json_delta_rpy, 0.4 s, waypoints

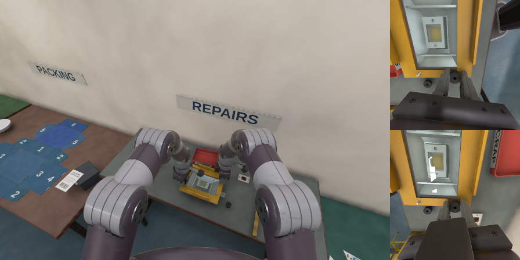R 501 -126 1048, 1 0 -100, 99 -12 1, 27. L 479 70 1048, 1 0 -100, -86 52 -1, 26. Base. Camera 26 2 1842, 72 2 -69, 3 -100 0

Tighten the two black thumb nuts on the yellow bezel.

{"right": {"position": {"x": 0.8, "y": 0.9, "z": 0.1}, "rotation": {"roll": 0.7, "pitch": 0.1, "yaw": -55.0}, "grip": 0.00}, "left": {"position": {"x": 1.1, "y": 0.2, "z": 0.1}, "rotation": {"roll": 0.3, "pitch": 0.4, "yaw": -55.0}, "grip": 0.00}, "base": {"forward": 0.0, "left": 0.1, "turn_left": 0.0}}
